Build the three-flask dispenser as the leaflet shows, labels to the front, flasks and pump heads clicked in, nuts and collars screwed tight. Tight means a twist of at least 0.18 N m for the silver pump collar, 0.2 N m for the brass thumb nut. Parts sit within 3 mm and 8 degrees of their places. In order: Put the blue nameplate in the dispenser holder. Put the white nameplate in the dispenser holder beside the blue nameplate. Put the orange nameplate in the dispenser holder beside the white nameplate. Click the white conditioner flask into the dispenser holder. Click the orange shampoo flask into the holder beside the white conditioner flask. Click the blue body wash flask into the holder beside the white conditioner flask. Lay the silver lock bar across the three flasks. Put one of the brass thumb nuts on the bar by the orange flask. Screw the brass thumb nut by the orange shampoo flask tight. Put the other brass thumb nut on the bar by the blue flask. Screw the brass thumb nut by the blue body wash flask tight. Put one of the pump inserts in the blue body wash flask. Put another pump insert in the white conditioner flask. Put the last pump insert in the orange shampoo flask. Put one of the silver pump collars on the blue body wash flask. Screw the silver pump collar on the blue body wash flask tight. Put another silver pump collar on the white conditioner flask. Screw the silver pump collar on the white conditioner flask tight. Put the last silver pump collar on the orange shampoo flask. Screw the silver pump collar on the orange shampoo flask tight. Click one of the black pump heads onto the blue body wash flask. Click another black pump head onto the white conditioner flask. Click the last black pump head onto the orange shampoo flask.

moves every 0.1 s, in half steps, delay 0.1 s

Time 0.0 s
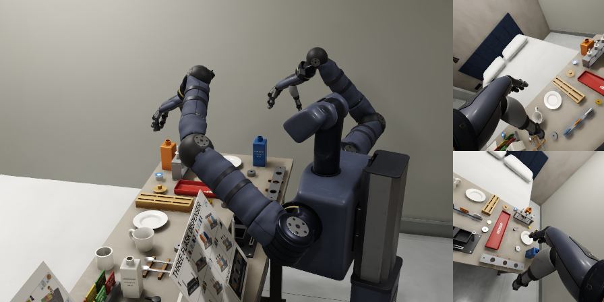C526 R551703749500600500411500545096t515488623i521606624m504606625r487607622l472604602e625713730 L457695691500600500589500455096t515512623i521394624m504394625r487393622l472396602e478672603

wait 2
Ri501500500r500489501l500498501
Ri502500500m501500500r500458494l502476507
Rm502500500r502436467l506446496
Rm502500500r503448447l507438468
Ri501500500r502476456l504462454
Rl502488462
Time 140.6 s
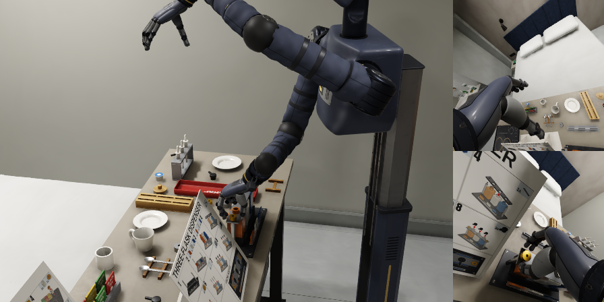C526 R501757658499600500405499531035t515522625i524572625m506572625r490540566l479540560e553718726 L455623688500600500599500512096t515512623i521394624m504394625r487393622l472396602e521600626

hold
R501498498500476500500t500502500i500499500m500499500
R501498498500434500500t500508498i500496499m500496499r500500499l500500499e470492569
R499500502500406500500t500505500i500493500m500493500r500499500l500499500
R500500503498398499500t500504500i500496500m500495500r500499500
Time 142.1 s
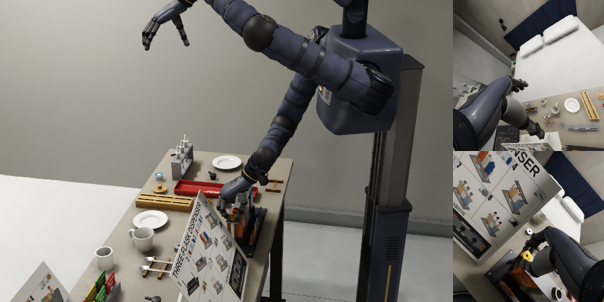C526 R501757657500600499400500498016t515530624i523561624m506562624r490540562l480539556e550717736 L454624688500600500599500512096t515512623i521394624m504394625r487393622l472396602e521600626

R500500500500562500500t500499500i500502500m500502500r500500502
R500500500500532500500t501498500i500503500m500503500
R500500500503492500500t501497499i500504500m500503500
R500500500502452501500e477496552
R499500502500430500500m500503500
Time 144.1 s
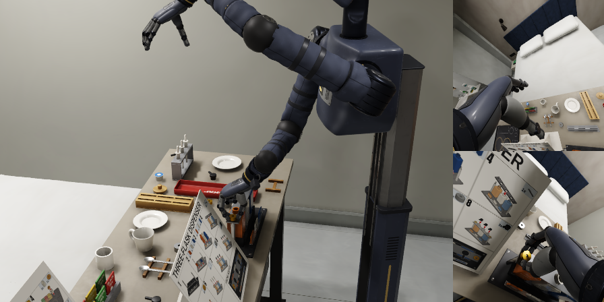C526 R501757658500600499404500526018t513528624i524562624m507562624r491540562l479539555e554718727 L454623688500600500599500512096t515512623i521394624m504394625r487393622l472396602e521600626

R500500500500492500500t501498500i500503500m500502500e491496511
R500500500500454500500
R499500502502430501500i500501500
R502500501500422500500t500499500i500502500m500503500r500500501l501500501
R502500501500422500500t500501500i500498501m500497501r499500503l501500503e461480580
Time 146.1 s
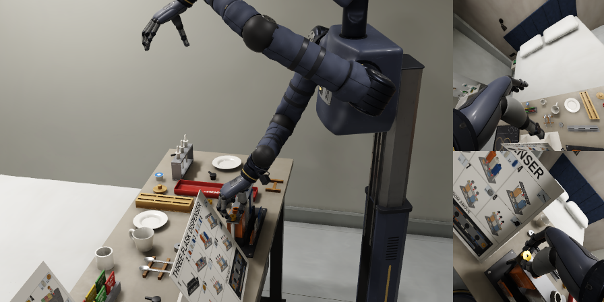C526 R501757657500600499401500483016t514530624i523560625m506562625r490541558l478540553e548716740 L454624688500600500599500512096t515512623i521394624m504394625r487393622l472396602e521600626

R499498502502578501500t501500500i500501500m500499500r500500501l500499501
R499498502500562500500t502498500i500502500m500501500e517500436
R500500500500530500500t502497500i500503500m500502500
R500500500502490501500t502497500i500504500m500503499
R500500500502452501500t502496500i500506501m500505500r500500502l501500502
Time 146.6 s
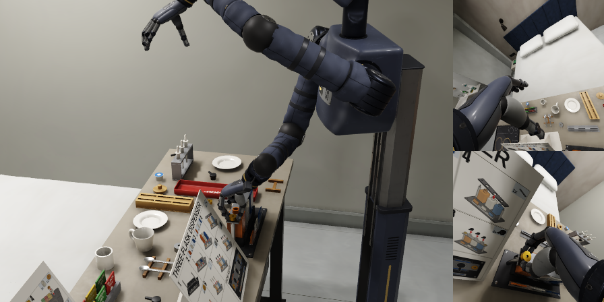C526 R501757657500600499407500538022t513526624i524562624m506564625r490541558l478540553e554718723 L454624688500600500599500512096t515512623i521394624m504394625r487393622l472396602e521600626

R500500500500430500500t501498500
R502500501500424500500i500504500r500501504e466488581
R502500501500422500500t500506500i500496500m500495500r500499506l500499505
R501500498500422500500i500496500m500495500
R501500498498440499500m500495500
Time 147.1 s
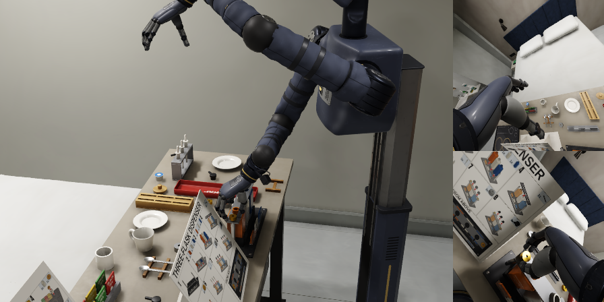C526 R501757657499600500402499481027t515525624i524567625m506568625r490541563l479539556e547715740 L454624688500600500599500512096t515512623i521394624m504394625r487393622l472396602e521600626

R500500500498470499500t500502500i500501500m500500499r500500501
Rt501508498i500499499m500498499r500501499l501501499
Rt501514496i499495498m500496498r500500497l501501497
R498498499500518500500t502519494i499492498m499493498r500500497
R498498499500548500500r500500497l501500497e525518458
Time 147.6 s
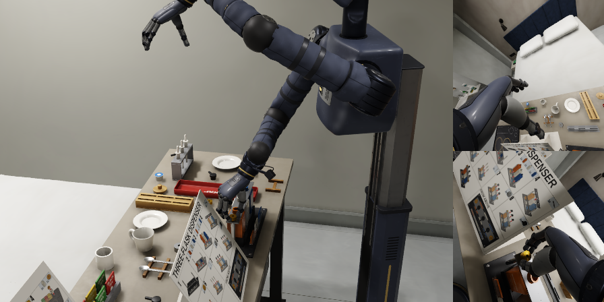C526 R501757657500600500411500455019t515529624i523563624m506563624r490540565l479539558e543712748 L454624688500600500599500512096t515512623i521394624m504394625r487393622l472396602e521600626

R497498497500570500500t502518495i499494499m500493498r500500497l500500498
R497498497500578500500t504517495r500500497l500500498
R497498497500580500500t503509498i500497499m500497499r500500499e533516418
R497498500500580500500t502500500i500501500m499500500r500500502l500500501
R499500502502562501500t501499500i500503500m499501499r500500502
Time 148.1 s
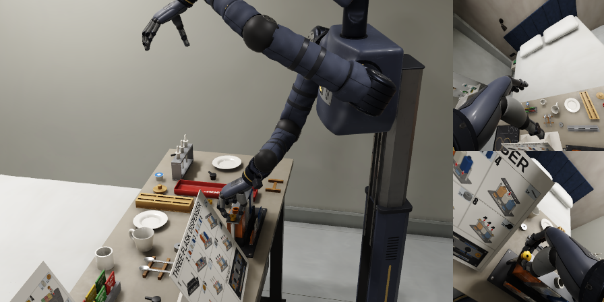C526 R501757657500600499402500519017t512529624i523560624m507563625r490540560l479539555e552717731 L454624688500600500599500512096t515512623i521394624m504394625r487393622l472396602e521600626

R502500501502530501500t502498500i500505500m499502499
R502500501502490501500t502497499i500505500m500503499
R500500500500452500500t501498500m500502500
R500500500500430500500m500503500r500500501l501500501e469492574
R500500500500424500500t501499501i500502501m500502501r500500502l500500502
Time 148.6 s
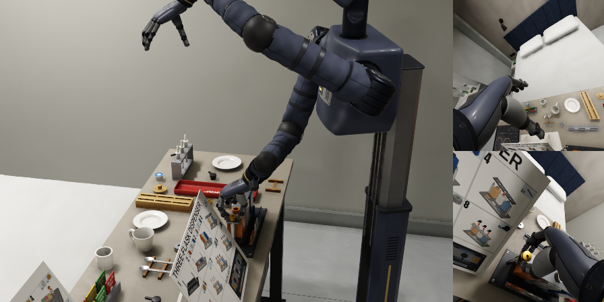C526 R501757657499600500403500523025t513526624i523566624m506566624r490540562l479539556e554718728 L454624688500600500599500512096t515512623i521394624m504394625r487393622l472396602e521600626

R500500500500422500500t502505501i500498501m501497501r500500504l500500503
R501500498500422500500m501497501
R500498500498440499500t501501500i500496500m500496500e461474556
R500498500498472499500t500504499i500499500m500500499
Rt500510497i500498499m500498499r500501498l500500499
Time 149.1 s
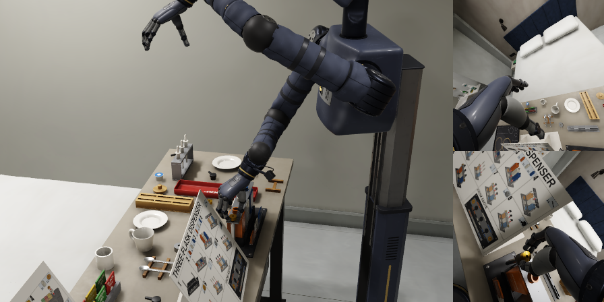C526 R501757657499600500409500458022t515527625i523564625m506564625r490540566l479539559e544713747 L454624688500600500599500512096t515512623i521394624m504394625r487393622l472396602e521600626

Rt501517495i499495498m500496498r500500497l500500497
R498500499500516500500t502520494i499493498m500493498l501500497
R497498497500548500500r500500497
R496498499500570500500r500500497l501501498
R496498499500578500500l500500498e536522426
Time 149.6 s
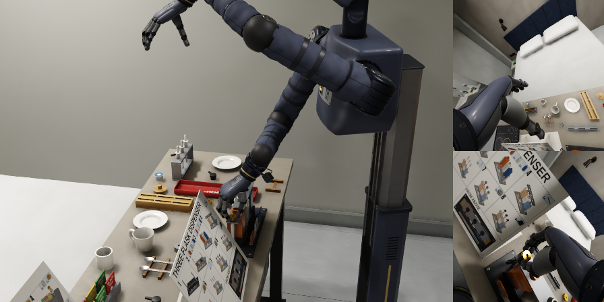C526 R502757657500600500403500476017t512530624i523561625m507562624r491540563l479539556e546714743 L454624688500600500599500512096t515512623i521394624m504394625r487393622l472396602e521600626

R497498497500580500500t503509498i500497499m500497499r500500499l500500499
R497498497502580501500t502500500i500501500m499500500r500500502l500499501
R497498500502562501500t504498500i500503500m500501500r500500502
R500500500502530501500t503497500i500504500m500502499
R502500501t502497500i500505500m500503499
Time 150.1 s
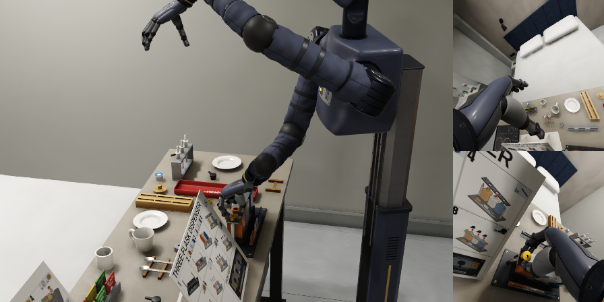C526 R501757657500600500407500538020t511528624i523563624m506564625r491540563l479539556e555718724 L454624688500600500599500512096t515512623i521394624m504394625r487393622l472396602e521600626

Rm500503500
Rr500500501l500500501
Rt501499500i500502501m500502501r500500502l500500502
Ri500502501
Rt502499501r499500502l500500502
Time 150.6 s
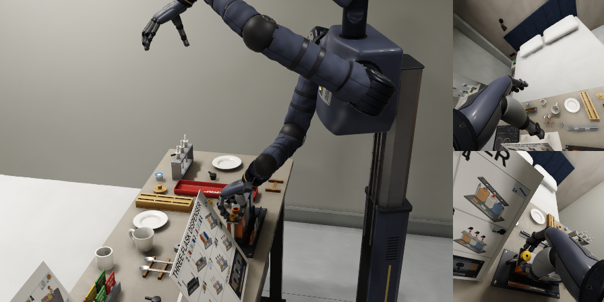C526 R501757658500600500408500539027t513525624i524568625m506568625r491540564l479539557e555718723 L454624688500600500599500512096t515512623i521394624m504394625r487393622l472396602e521600626

Ri500501500m500501500l500500502
R500500503
hold
hold
hold
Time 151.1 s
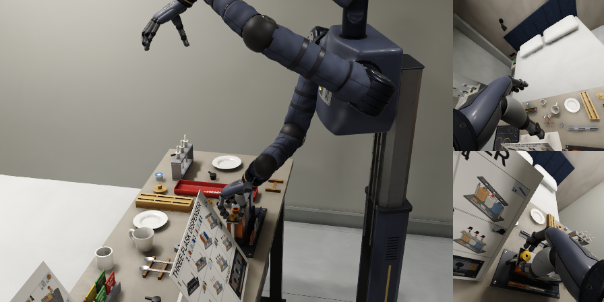C526 R501757658500600500408500539029t515524625i524569625m506569625r490540566l478539559e555718723 L454624688500600500599500512096t515512623i521394624m504394625r487393622l472396602e521600626

R500500500500468500500e486498538
R500500500500436500500
R500498503500424500500
R502498501498422499500t500506499i500496500m500496500e463482581
R500500500498422499500t500507499
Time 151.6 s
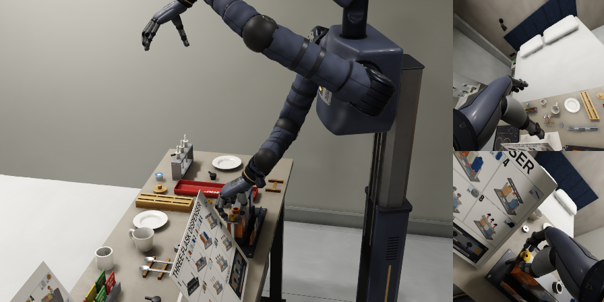C526 R501757658500600500400500502029t515524625i524569625m506569625r490540566l478539559e551717734 L454624688500600500599500512096t515512623i521394624m504394625r487393622l472396602e521600626

R500500497499428502500i500496500m500496500
R500498497499454502500t500499500i500496500m500496500
Rt500504499i500499500m500499500
Rt501511497i499497499m500497499r500501498l501500498
R500500500498506499500t501514496i499497498m500497498r500500497
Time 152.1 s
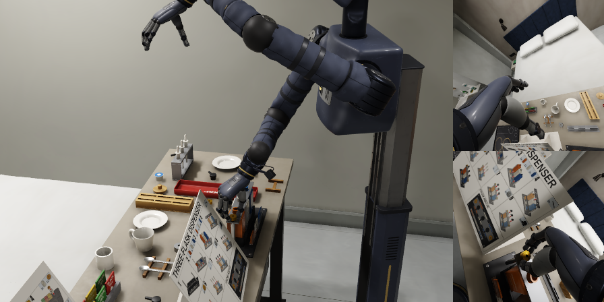C526 R501757657499600500411499455020t515528624i524563625m506564625r490540566l478539559e544712748 L454624688500600500599500512096t515512623i521394624m504394625r487393622l472396602e521600626

R499498502500532500500t501511497i500498499l501501497
R497498500500560500500t501511497i500497499r500500497e530522446
R498498499500576500500t502512497i499495499m499497499r500500497l501500498
R497498497500580500500t502510497i499496499r500500498l500500498
R497498497500578500500t502503500i500499500m500499500r500500501l500500501
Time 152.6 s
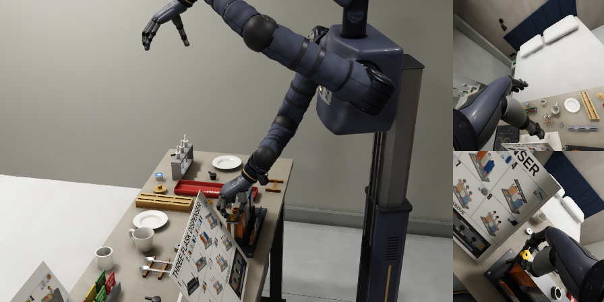C526 R502757658500600499400500498017t512531624i523563624m506563624r490540561l479540556e550716738 L454624688500600500599500512096t515512623i521394624m504394625r487393622l472396602e521600626

R498498499502572501500t503499500i500502500m501501500e522504422
R498498499502548501500t504498500i500503500m501503500
R500500500502512501500t502497500i500504500m500503500
R500500500500470500500i500502500
R499500502500440500500
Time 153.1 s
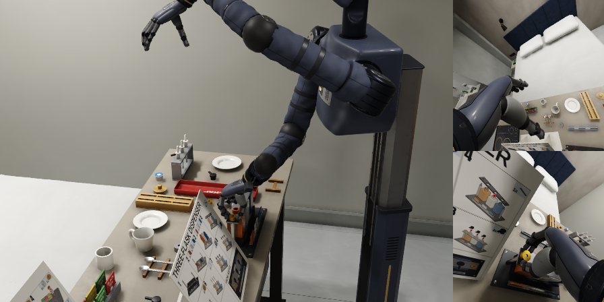C526 R501757657500600500406500534023t514527624i524566625m507565624r490540563l479540557e555718724 L454624688500600500599500512096t515512623i521394624m504394625r487393622l472396602e521600626

R499500502500426500500t501499500i500501500m500502500r500500501l500500501e468490578
R500500500500422500500t501504501i500498501m500498501r500500503l500499503
R501500498500422500500t501500500m500497501
R501498498500428500500i500497501e458472569
R500498500500454500500t500503499i500499500m500501500
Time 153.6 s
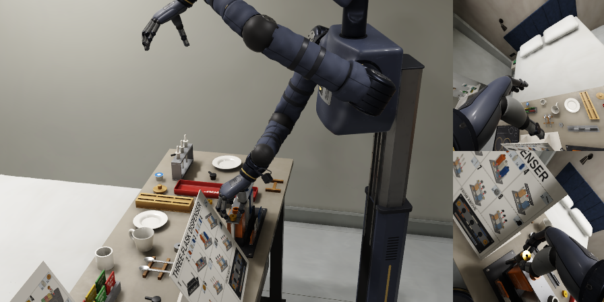C526 R501757658500600500406500467023t515527625i524565626m506564625r490540566l478539559e547715742 L454624688500600500599500512096t515512623i521394624m504394625r487393622l472396602e521600626

Rt500510498i500497499m500498499r500500499l500500499
Rt501516497i499495498m500495498r500500497l501500497
R500500500497506500500t502519495i499493498m500492497
R498500499497532500500i499493498r500500497l501501497
R498500499500560500500t502518494i499492497m499493497r500500497l501501497
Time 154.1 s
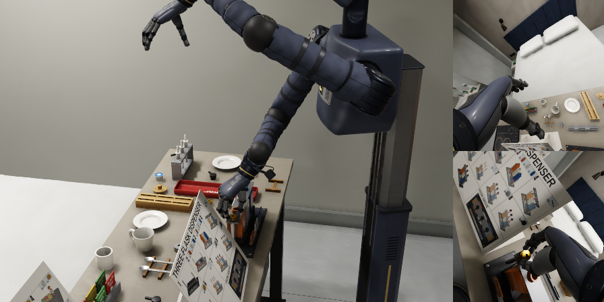C526 R502757658500600500410500456017t515531624i523563625m506562624r490540563l479539557e544713748 L454624688500600500599500512096t515512623i521394624m504394625r487393622l472396602e521600626

R498500499500576500500e536524426
R498498499500580500500t504513496i499494498m500495498l500500499
R497498500500580500500t503504499i500499500m500498499r500500501l500500501
R497498500502574501500t504499501i500502501m501500500
R498498499502546501500t505497500i500503500m500502500
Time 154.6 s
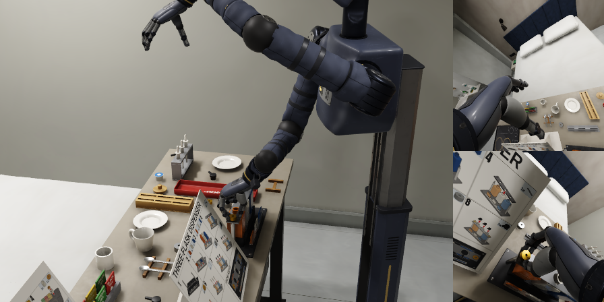C526 R501757658500600499403500526016t508530623i524562625m506562624r490540561l479540555e554718730 L454624688500600500599500512096t515512623i521394624m504394625r487393622l472396602e521600626

Rt505497500i500504500m500505500
Rt502497500i500504500m500505500
R500500500500502500500
hold
Rt501499500i500501500r500500502l500500501
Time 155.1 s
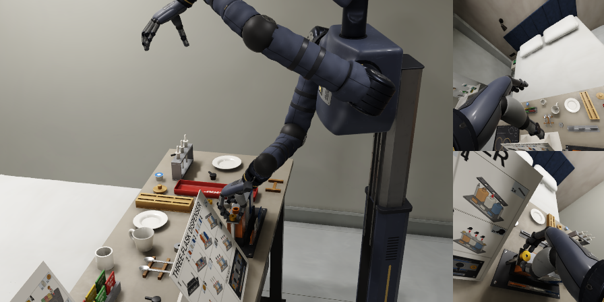C526 R501757658500600499408500539026t513526624i524567625m507567624r490540562l479540556e556718723 L454624688500600500599500512096t515512623i521394624m504394625r487393622l472396602e521600626

R501500498500494500500t501499500i500501500m500501501l500500502
R500502500500468500500r500500502e483498535
R497504500500440500500i500501500r500500502l500500502
R499502502500426500500t501499500m500501500
R502500501500422500500t501504500i500497500m500496500r500500502l500499502
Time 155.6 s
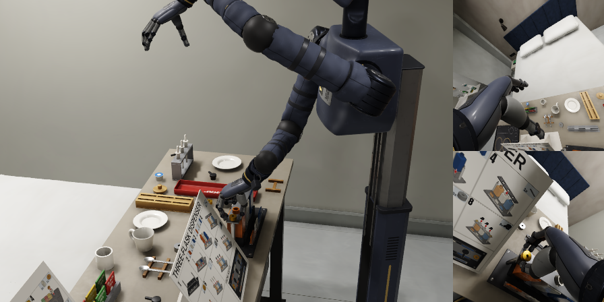C526 R501758657500600500400500510028t514525624i524569625m507568625r490540565l479540558e553718730 L454624688500600500599500512096t515512623i521394624m504394625r487393622l472396602e521600626

R503500500500422500500t501511500i500489500m500489500e457476579
R501500498500428500500
R498498499500454500500t500506498i499499499m499499498r500500499l501500500
Rt501518493i498496497m499496496r500500497l501501498
Rt502528488i498491496m499491494
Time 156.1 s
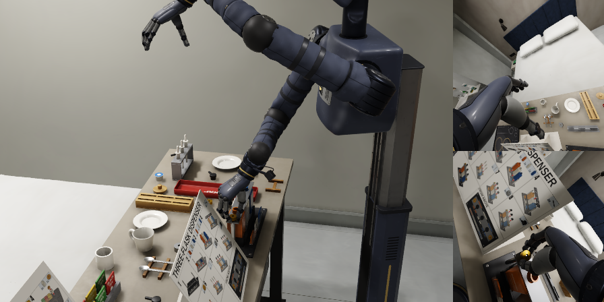C526 R501758658500600500411500455018t516529625i524563625m506562625r490540566l479539559e544713747 L454624688500600500599500512096t515512623i521394624m504394625r487393622l472396602e521600626

Rt502529488i498489496m500489495r500500497l501500497
Rt502529487i498488495r500500497l500500497
R496498499497504500500t502531487i498485495m500485494r500500497
R496498499498520499500i498485495r500500497l500500498
R496496499500536500500r500500497l500501498
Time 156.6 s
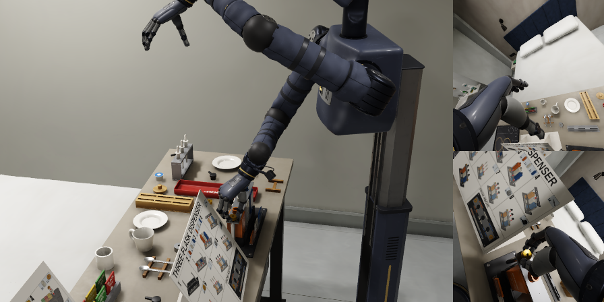C526 R502758658500600499410500457015t516532624i524562624m506562624r490540561l479540555e544713748 L454624688500600500599500512096t515512623i521394624m504394625r487393622l472396602e521600626

R498498499500546500500t503532486i497487495m499486494l500501498
R497498500502548501500
R496498502502548501500t507532486r500501498l500501498e520512454
R497498503500548500500
R497498503500548500500
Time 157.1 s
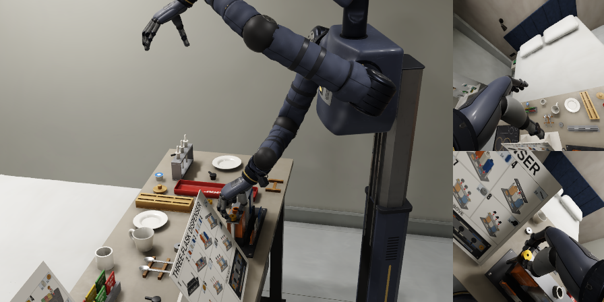C526 R502758657500600500400500493014t510532623i524560624m507562625r491540558l479541553e551717737 L454623688500600500599500512096t515512623i521394624m504394625r487393622l472396602e521600626

R497498503500548500500t511532486m499484493r499501499l500501499
R497498503502546501500
R499498502502544501500t513532486r499502499
R499498502500528500500t514533486m498484492e502498470
hold
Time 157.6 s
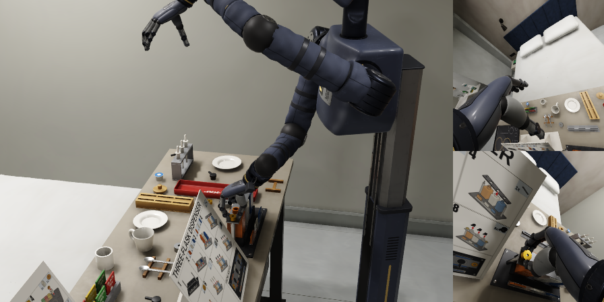C526 R502758657499600500407500537014t508532623i524560624m508563625r490542556l478542551e556718724 L454624688500600500599500512096t515512623i521394624m504394625r487393622l472396602e521600626

Rt516533486r500501500
Rt517533485m497483492
hold
hold
R499500502500502500500t509518494i498494498m499491496
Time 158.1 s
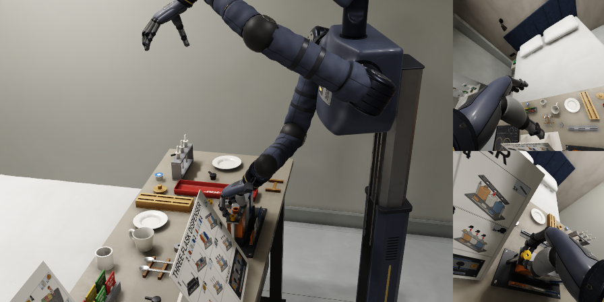C526 R502758658500600500408500538014t509531623i524560624m506562625r490543556l478542551e556718723 L454624688500600500599500512096t515512623i521394624m504394625r487393622l472396602e521600626

Rt499500500i500499500m502500500
Rt499499500i500501500m501502500
Rt499498500i500502500m501504500
Rt500498500i500504500m501504500
R500496500t502494499i500507500m500506500r500499502l500499501
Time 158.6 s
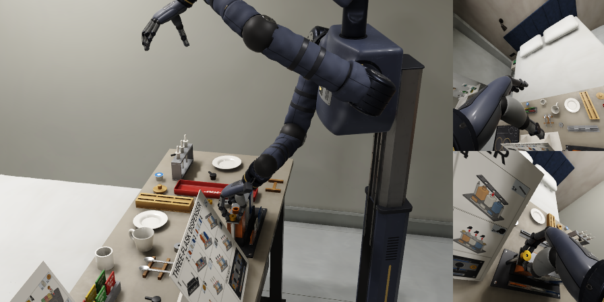C526 R501758658499600500408500539019t508528624i524561624m507564625r490543556l478542551e556718723 L454624688500600500599500512096t515512623i521394624m504394625r487393622l472396602e521600626

Rt505495500i500506501r500500504l501498505
Rt506497501r500499504l500499503
Rm499501500r500498507l501498505
Rl500499504
R501500498500494500500t501501500
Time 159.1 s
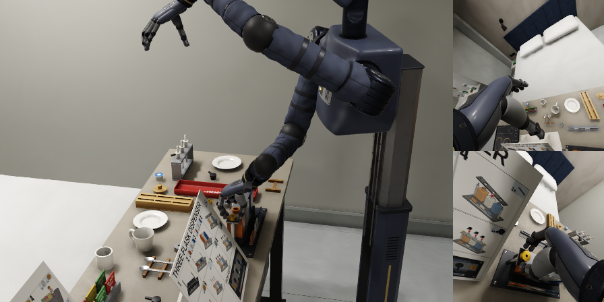C526 R501757658499600499408500539030t514523624i524569625m507570625r490541563l478540556e555718723 L454624688500600500599500512096t515512623i521394624m504394625r487393622l472396602e521600626

R501502498500468500500i499501500r500500502
R500502500500438500500l501500501
R500500503500426500500r500500501e468490581
R499500502500424500500t501504500i500496500m500497500l501500501
R500500500500422500500t501512500i500489500m500489500
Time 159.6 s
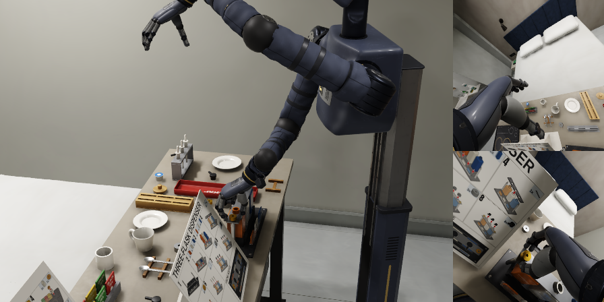C526 R501758658500600500400500495030t515524624i523569625m506570625r490540566l479539559e552717734 L454623688500600500599500512096t515512623i521394624m504394625r487393622l472396602e521600626

R501498498500426500500i500489500
R501498498498454499500t500502499i500501500m500501500
Rt500513495i499499498m500499497r500500498l500500499
Rt501525489i498492496m499493495r500500497l500500497
Rt503532486i498487495m499487494
